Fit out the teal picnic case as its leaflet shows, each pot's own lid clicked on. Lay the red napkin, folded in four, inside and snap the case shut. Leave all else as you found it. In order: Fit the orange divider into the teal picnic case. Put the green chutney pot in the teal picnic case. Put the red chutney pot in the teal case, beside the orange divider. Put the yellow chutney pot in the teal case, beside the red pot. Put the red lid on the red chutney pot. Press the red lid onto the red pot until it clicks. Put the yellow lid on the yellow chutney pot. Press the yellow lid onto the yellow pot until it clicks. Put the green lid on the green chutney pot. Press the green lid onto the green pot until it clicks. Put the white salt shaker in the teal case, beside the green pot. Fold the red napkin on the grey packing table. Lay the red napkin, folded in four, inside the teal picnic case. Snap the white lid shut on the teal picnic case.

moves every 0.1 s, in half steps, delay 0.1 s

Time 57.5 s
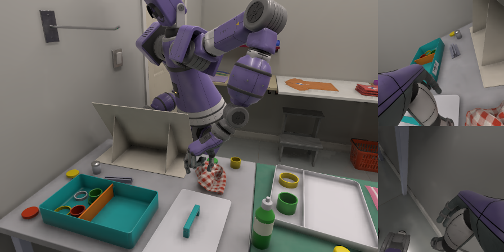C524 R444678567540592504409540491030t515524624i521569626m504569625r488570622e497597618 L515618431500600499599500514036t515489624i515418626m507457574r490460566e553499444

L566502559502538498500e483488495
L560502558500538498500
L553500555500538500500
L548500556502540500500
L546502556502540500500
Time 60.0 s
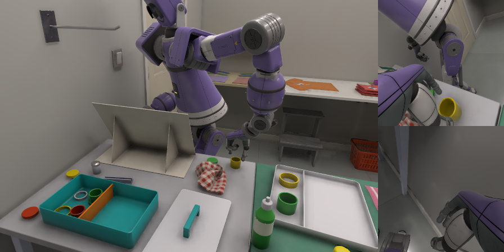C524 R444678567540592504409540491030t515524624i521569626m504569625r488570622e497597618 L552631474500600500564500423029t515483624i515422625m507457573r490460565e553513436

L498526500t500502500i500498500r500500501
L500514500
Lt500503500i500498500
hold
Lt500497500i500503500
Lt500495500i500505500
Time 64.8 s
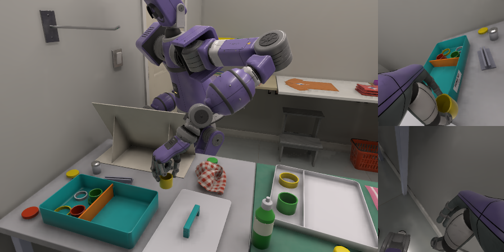C524 R444678567540592504409540491030t515524624i521569626m504569625r488570622e497597618 L482616413500600501589499545022t516479625i515428625m507455563r490457556e564524443

L388500467498476500500
L387500474498482502500
L388500481500484502500
L387500483500486500500
L385500482498486500500
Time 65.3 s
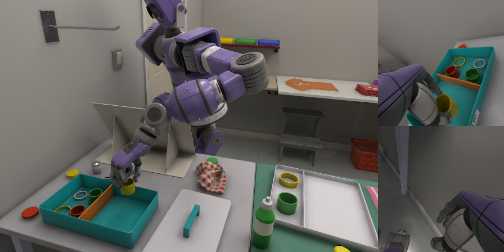C524 R444678567540592504409540491030t515524624i521569626m504569625r488570622e497597618 L454616405500600501579499561022t516479625i515428625m507455563r490457556e545537428

L387502483498486500500e390526467
L389502485500486502500e393520476
L389500485500488502500e391518483
L393502486498488500500e392518492
L399500485498488500500
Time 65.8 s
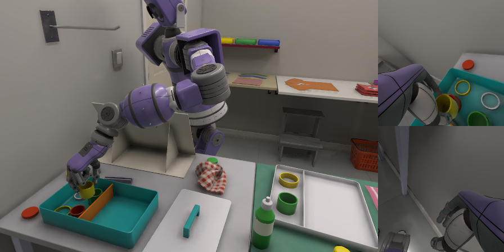C524 R444678567540592504409540492030t515524624i521569626m504569625r488570622e497597618 L424617401500600501572499570022t516479625i515428625m507455563r490457556e517544419

L415500488500490500500
L438502492500492502500
L464500495
hold
hold
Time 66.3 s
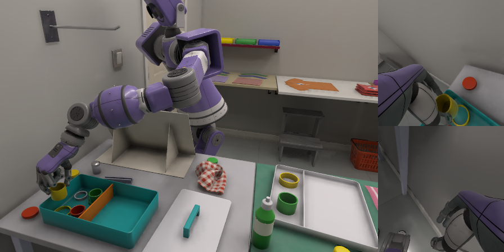C524 R444678567540592504409540492030t515524624i521569626m504569625r488570622e497597618 L407617398500600501566500575022t516479625i515428625m507455563r490457556e497547420

hold
hold
L498520500
L498540500
L498556500
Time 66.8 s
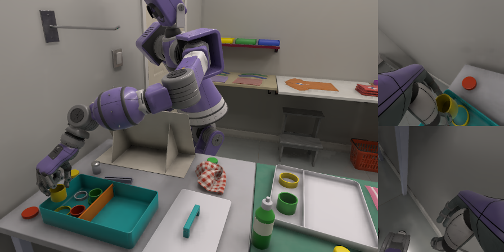C524 R444678567540592504409540491030t515524624i521569626m504569625r488570622e497597618 L407619398500600501566500575022t516479625i515428625m507455563r490457556e496548421

L500556500
L500550500
L500538498e487510506
L500530500
L500522502
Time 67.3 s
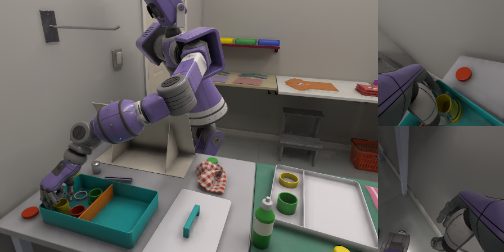C524 R444678567540592504409540491030t515524624i521569626m504569625r488570622e497597618 L407632398500600501567500575022t516479625i515428625m507455563r490457556e493553422

L502516500
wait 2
Lt500487497i501513497
Lt500496499i500504499
Lt500501500i500499500
Lt500501500
Lt500501500i500498500
L500500500t500502500i500498500
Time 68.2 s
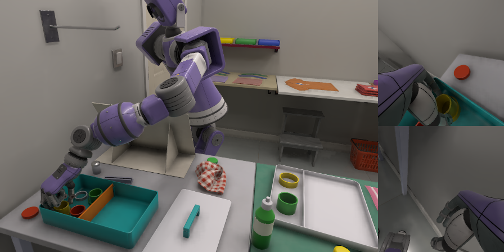C524 R444678567540592504409540492030t515524624i521569626m504569625r488570622e497597618 L407634398499600500567500575025t515481624i515427625m507455563r490457556e492554423

Lt500505500i500495500m500501502r500501501
Lt500504500i500496500m500501505r500501505
Lt500502500m500502507r500503507
Lm500501507r500502507
Lm500500506r500501505
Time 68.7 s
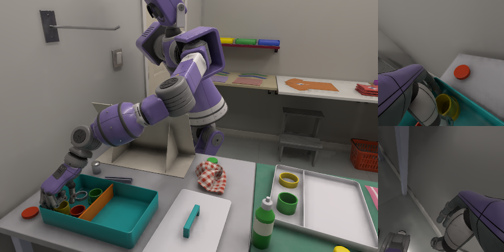C524 R444678567540592504409540491030t515524624i521569626m504569625r488570622e497597618 L407634398499600500567500575031t515485624i515422625m507457570r490460563e492554423

hold
hold
L500482500r500500501
L500460500
L496436499
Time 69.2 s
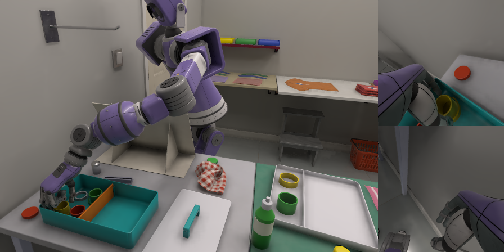C524 R444678567540592504409540492030t515524624i521569626m504569625r488570622e497597618 L407630398499600500567500575031t515485624i515422625m507456574r490460566e493552422

L488430500500502498500t500503500i500497500
L459440500500506498500t500505500i500494500
L431466499500512498500
L409490499500516500500t500503500
L405510498498518500500e408510533
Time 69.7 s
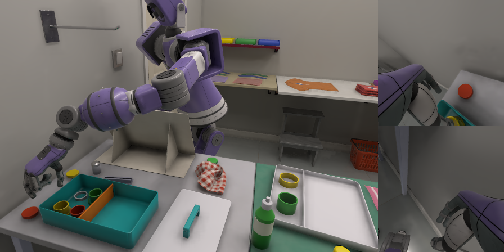C524 R444678567540592504409540492030t515524624i521569626m504569625r488570622e497597618 L397618398500600501571499571038t515489624i515416625m507456574r490460566e489549422

L429538501498514500500e420520536
L449554501498510500500
L478554498
L492542499
L500522498500500502500
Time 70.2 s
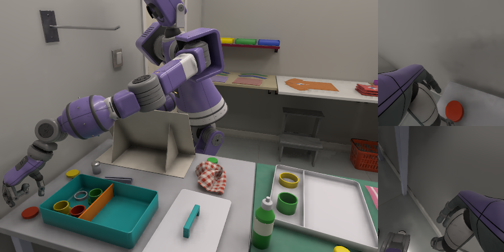C524 R444678567540592504409540492030t515524624i521569626m504569625r488570622e497597618 L383628398501600500577499564039t515490624i515416625m507456574r490460566e471554431

L500508500
hold
hold
L500514500
L500528502t500497500i500503500
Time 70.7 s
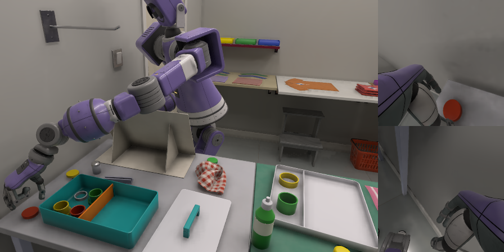C524 R444678567540592504409540491030t515524624i521569626m504569625r488570622e497597618 L383630398500600500577500564039t515490624i515416625m507456574r490460566e470556432

L500536502t500494500i500505500
L500534502t500498500i500502500
L500532500t500495500i500506500
L500524500t500501500i500499500
L500516500i500499500
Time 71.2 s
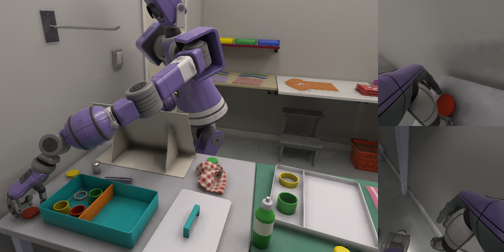C524 R444678567540592504409540491030t515524624i521569626m504569625r488570622e497597618 L383639398500600500577500564031t515485624i515422625m507456574r490460566e468561435

hold
L500500500
Lt500497500i500503500
Lt500495500i500505500
Lt500495500i500505500
Lt500496500i500505500
Lt500496500i500505500
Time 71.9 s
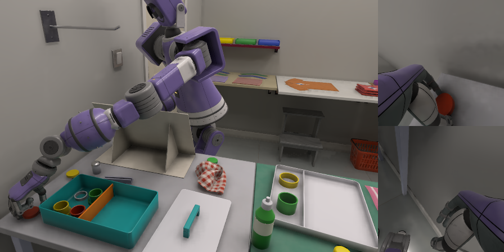C524 R444678567540592504409540491030t515524624i521569626m504569625r488570622e497597618 L383640398500600500577500564028t515483625i515424625m507456574r490460566e467562436

Lt500493499i501507499
Lt502479495i503520495m500500498r500500497
Lt503466489i505533489m500500497
Lt503463487i505536487m500500497r500500497
Lt503462487i504537486m500500497r500500497
Lm500500497
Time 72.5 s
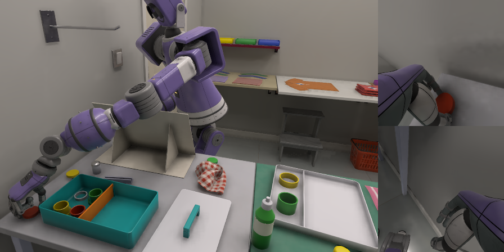C524 R444678567540592504409540491030t515524624i521569626m504569625r488570622e497597618 L383640398500600500577500564023t515480624i516426625m507456571r490460563e467562436

Lt504463487m500500497r500500497
Lm500500497r500500497
L500496500
L500482500t508463487i499537485m500500497r500499497
L500462500
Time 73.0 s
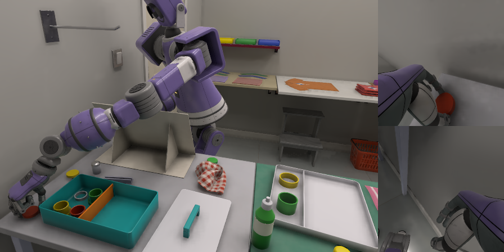C524 R444678567540592504409540492030t515524624i521569626m504569625r488570622e497597618 L383639398500600500577500564023t513479624i521427626m507456566r490459558e467562436

L500440500t509463487m500499498
L506428499m500499498r500499499e528454469
L529432497500502500500e548454460
L554444494500506500500e571460457
L579468491502508500500
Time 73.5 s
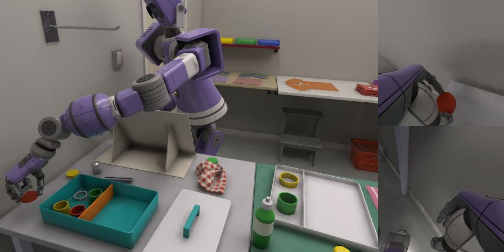C524 R444678567540592504409540491030t515524624i521569626m504569625r488570622e497597618 L387624398500600499578500563024t517480624i520427626m507455563r490458556e474553429

L594490489502508500500t506462486i500537485r500499500
L600504490502508500500
L596504490500508500500
L589504490500508498500
L579504493502508498500
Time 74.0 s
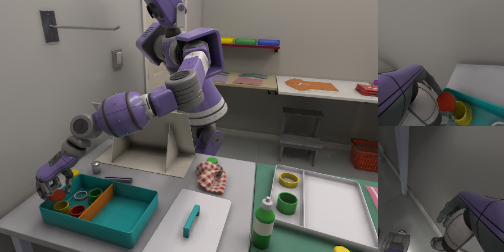C524 R444678567540592504409540491030t515524624i521569626m504569625r488570622e497597618 L411621395499600499582501557024t521480624i516427625m507455563r490457556e499549420

L558500493
L540500493500504500500t500463487i504537486
L521502498
hold
hold
